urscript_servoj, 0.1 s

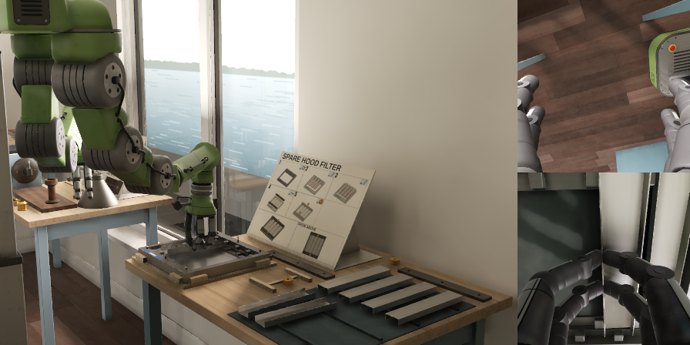R joints -38 26 22 46 141 122 81, 475 130 44, -9 -1 -100, -9 100 0, 0, tips 18 -6 145, 18 5 146, -18 5 145, -18 -6 145. L joints 62 -18 71 59 120 148 135, 270 553 148, 0 0 -100, -23 -97 0, 126, tips 18 74 147, 18 -74 147, -18 -74 147, -18 74 147. Torso joints 784. Base. Camera -323 -1514 626, 51 84 -20, 85 -52 0
servoj([-0.6690, 0.4478, 0.3864, 0.8107, 2.4559, 2.1268, 1.4204]) # right
rq_move(255) # right
set_thumb([0.018, -0.006, 0.145]) # right
set_index([0.018, 0.005, 0.146]) # right
set_middle([-0.018, 0.005, 0.145]) # right
set_ring([-0.018, -0.006, 0.145]) # right
servoj([1.0831, -0.3148, 1.2465, 1.0382, 2.0935, 2.5824, 2.3478]) # left
rq_move(0) # left
set_thumb([0.018, 0.074, 0.147]) # left
set_index([0.018, -0.074, 0.147]) # left
set_middle([-0.018, -0.074, 0.147]) # left
set_ring([-0.018, 0.074, 0.147]) # left
set_torso([0.784])
set_base([0.000, 0.000, 0.0000])

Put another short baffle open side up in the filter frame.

servoj([-0.6670, 0.4575, 0.3688, 0.8044, 2.4718, 2.1008, 1.4325]) # right
set_thumb([0.018, 0.015, 0.132]) # right
set_index([0.018, -0.027, 0.125]) # right
set_middle([-0.018, -0.025, 0.125]) # right
set_ring([-0.018, 0.024, 0.125]) # right
